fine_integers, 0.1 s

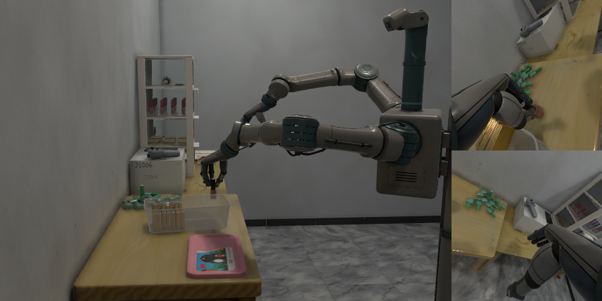R 648 -168 243, 0 0 -100, 100 9 0, 93, tips 15 -10 122, 21 103 119, 4 105 123, -13 105 119, -28 101 98. L 666 144 111, 10 -1 -100, -98 14 -10, 8, tips 16 -36 122, 21 -60 122, 4 -58 124, -12 -54 119, -27 -56 107. Camera -40 1522 487, 43 -89 -17, -90 -43 0
64800,-16774,24349,21182,23183,62,9310,1484,-972,12204,2127,10338,11906,395,10507,12291,-1254,10536,11947,-2837,10149,9843,66576,14394,11101,-20096,23253,-1152,782,1627,-3607,12175,2123,-5955,12220,434,-5821,12354,-1245,-5438,11949,-2716,-5578,10729

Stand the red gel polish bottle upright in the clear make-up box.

64781,-16786,24359,21180,23181,65,9310,1481,-970,12204,2128,10337,11907,393,10506,12291,-1256,10535,11947,-2838,10148,9843,66248,15606,15800,-20672,22700,-993,0,1427,-4706,11775,2053,-5491,12132,438,-5035,12036,-1247,-5432,11950,-2718,-5565,10768
